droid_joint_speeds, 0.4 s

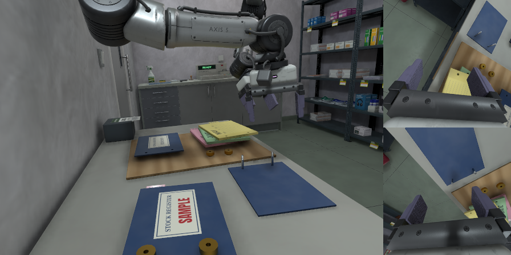R joints 30 8 -88 90 30 -78 -65, 280 80 1001, 2 10 -100, -52 -85 -9, 94. L joints -56 16 -25 108 -70 -32 -86, 57 184 978, 65 6 -76, 23 -97 12, 94. Torso joints 700. Base. Camera 749 -249 1119, -94 25 -25, 28 96 -7

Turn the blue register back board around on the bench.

[0.06, 0.02, -0.29, -0.02, 0.04, 0.00, -0.48, 0.00, 0.00, 0.00, 0.00, 0.00, 0.00, 0.00, 0.00, 0.00, 0.000, 0.000, 0.000, 0.000]
